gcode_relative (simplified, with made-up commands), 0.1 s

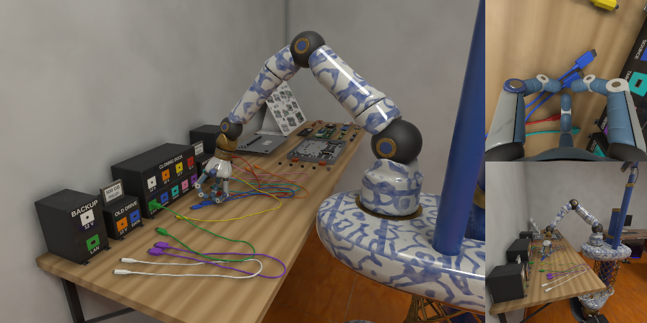R 590 33 14, 24 25 -94, 95 -26 17, 17, tips 0 -17 132, 15 8 132, -14 8 133. Base. Camera 42 841 494, 43 -83 -34, -89 -45 -4

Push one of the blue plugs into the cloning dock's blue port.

G91 G1 X2.3 Y-1.5 Z-1.8 A-0.1 B-0.2 C-1.0 S17.1
